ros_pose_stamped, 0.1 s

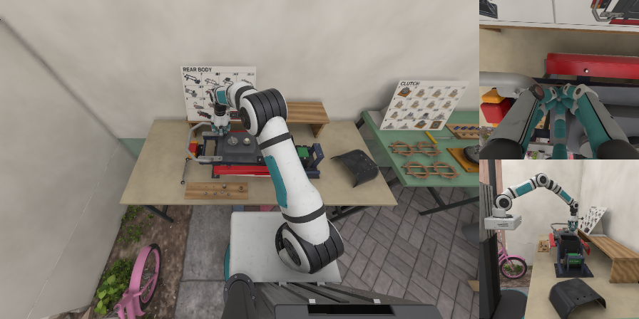R 671 297 194, 3 5 -100, -78 -62 -6, 8, tips 0 -12 147, 11 -5 146, 8 9 146, -5 11 146, -13 -2 146. Base. Head 0 57. Camera 13 189 906, 54 0 -84, 0 -100 0
pose: {position: {x: 0.6705, y: 0.2973, z: 0.1940}, orientation: {x: -0.901, y: 0.433, z: -0.003, w: 0.031}}
gripper: {position: 0.0084}
thumb: {thumb_x: 0.0000, thumb_y: -0.0124, thumb_z: 0.1465}
index: {index_x: 0.0110, index_y: -0.0051, index_z: 0.1457}
middle: {middle_x: 0.0082, middle_y: 0.0087, middle_z: 0.1460}
ring: {ring_x: -0.0054, ring_y: 0.0110, ring_z: 0.1464}
little: {little_x: -0.0127, little_y: -0.0023, little_z: 0.1459}
base: {forward: 0.0000, left: 0.0000, turn_left: 0.000}
head: {pan: 0.001, tilt: 0.996}

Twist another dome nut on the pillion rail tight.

pose: {position: {x: 0.6706, y: 0.2973, z: 0.1966}, orientation: {x: -0.904, y: 0.426, z: -0.003, w: 0.031}}
gripper: {position: 0.0092}
thumb: {thumb_x: 0.0000, thumb_y: -0.0129, thumb_z: 0.1464}
index: {index_x: 0.0120, index_y: -0.0061, index_z: 0.1457}
middle: {middle_x: 0.0088, middle_y: 0.0083, middle_z: 0.1457}
ring: {ring_x: -0.0051, ring_y: 0.0114, ring_z: 0.1461}
little: {little_x: -0.0127, little_y: -0.0023, little_z: 0.1449}
base: {forward: 0.0001, left: 0.0000, turn_left: 0.000}
